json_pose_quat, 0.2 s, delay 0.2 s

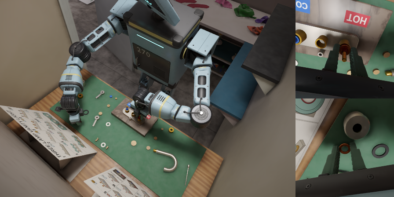R 572 -180 44, 1 0 -100, -67 -74 -1, 23. L 344 115 98, 0 0 -100, 1 100 0, 22. Base. Camera 805 412 1058, -51 -28 -81, -57 82 7
{"right": {"position": [0.572, -0.180, 0.044], "rotation": [0.003, -0.932, 0.361, -0.002], "gripper": 0.023}, "left": {"position": [0.344, 0.115, 0.098], "rotation": [0.001, 0.003, 1.000, 0.000], "gripper": 0.022}, "base": [0.000, 0.000, 0.000]}

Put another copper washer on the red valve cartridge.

{"right": {"gripper": 0.017}, "left": {"position": [0.344, 0.114, 0.095], "gripper": 0.017}}
